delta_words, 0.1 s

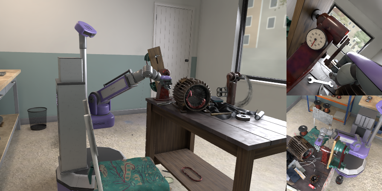R 190 243 1525, 40 89 22, 77 -45 45, 0, tips 18 46 121, 16 63 122, 6 34 72, -8 29 64, -17 31 56. Camera 1130, 1 19 98, 100 -3 0

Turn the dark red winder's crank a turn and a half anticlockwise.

R near 1 tipaway 0t498487500i499506501m500501503r500501504l500499505
